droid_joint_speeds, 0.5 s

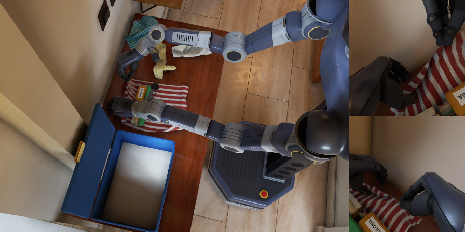R joints -6 53 5 34 39 -51 -32, 718 -32 91, 5 41 -91, 90 38 22, 0, tips 16 40 125, 21 49 125, 7 46 125, -12 47 121, -28 49 109. L joints -16 39 12 48 -10 -29 7, 721 83 37, 33 -9 -94, -94 4 -33, 34, tips 16 -22 124, 21 -71 125, 4 -70 125, -12 -70 122, -27 -73 109. Torso joints 620. Base. Camera 402 538 1233, 7 -37 -93, -97 -23 2

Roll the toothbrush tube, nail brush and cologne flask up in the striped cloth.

[0.00, 0.00, 0.00, 0.00, 0.00, 0.00, 0.00, 1.00, 0.000, 0.000, 0.000, 0.000, 0.000, 0.000, 0.000, 0.000, 0.000, 0.000, 0.000, 0.000, 0.000, 0.000, 0.000, -0.01, -0.05, 0.00, 0.07, 0.01, -0.01, 0.00, 0.78, -0.001, -0.010, 0.000, 0.000, 0.014, 0.000, 0.000, 0.014, 0.000, 0.000, 0.021, 0.000, 0.000, 0.018, 0.000, 0.000, 0.000, 0.000, 0.000]
